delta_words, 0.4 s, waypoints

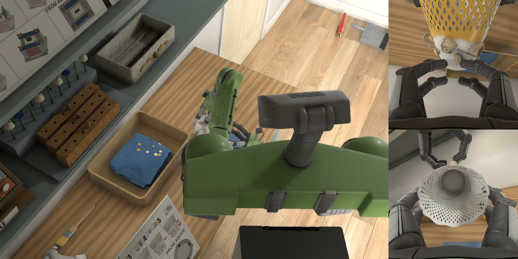R 171 1408 1089, -93 -14 33, 28 28 92, 112, tips 18 -64 147, 18 64 147, -18 64 147, -18 -62 147. L 80 1338 1133, -33 94 14, -37 0 -93, 21, tips 19 19 131, 18 -18 131, -18 -18 131, -18 18 130. Base. Camera 1606, 2 78 62, 100 -3 0

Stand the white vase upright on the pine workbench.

R up 1 tipaway 0 close 15t499527503i501458501m501457501r502536501 L left 2 up 11 near 5 tipaway 0 close 1t499499500i500500500m500500500r500500500
